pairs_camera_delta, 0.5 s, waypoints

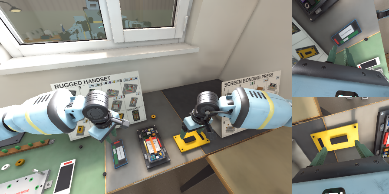R 222 181 513, 0 75 66, -95 20 -23, 88. L -152 180 461, 0 75 67, -45 60 -67, 24. Base. Head -3 41. Camera 536, 0 -75 -66

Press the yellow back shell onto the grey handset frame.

R: position x=+0 y=+0 z=+0 | L: position x=-146 y=+6 z=+5 rotation rx=-0.2 ry=-27.6 rz=-24.6 grip=+15 | base forward=+0 left=+0 turn_left=+0.0
